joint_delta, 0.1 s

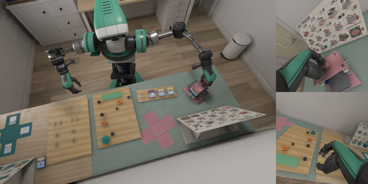R joints 78 79 -33 122 91 -83 48, 467 -251 211, 0 31 -95, 100 0 -1, 28, tips 15 25 125, 24 68 125, 6 68 125, -10 40 66, -21 39 59. L joints 55 108 -36 87 90 -63 19, 447 648 155, 0 2 -100, -87 -50 -1, 8, tips 15 -35 124, 24 -58 125, 7 -58 125, -10 -43 56, -22 -42 51. Torso joints 174. Base. Camera 909 179 1021, -43 -2 -90, 3 100 -4

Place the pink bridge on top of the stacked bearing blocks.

R499501500500501501500501t500500500r500500500l500500500 L501501497500502502498492t502476490i497512495m499513493r500500500l500500500 B500500500
